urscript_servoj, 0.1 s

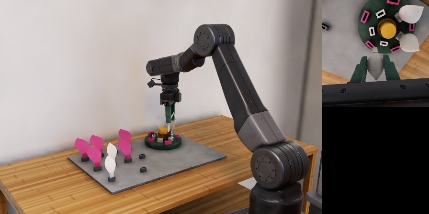R joints -6 50 55 -1 77 145, 690 -5 941, -4 -2 -100, 65 -76 -1, 31. Torso joints 410. Base. Camera -652 755 1430, 85 -45 -27, -47 -88 1
servoj([-0.1014, 0.8718, 0.9560, -0.0155, 1.3506, 2.5361])
rq_move(184)
set_torso([0.410])
set_base([0.000, 0.000, 0.0000])

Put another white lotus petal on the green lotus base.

servoj([-0.0744, 0.9137, 0.9224, -0.0150, 1.3387, 2.7223])
rq_move(191)
set_base([0.000, 0.000, 0.0001])
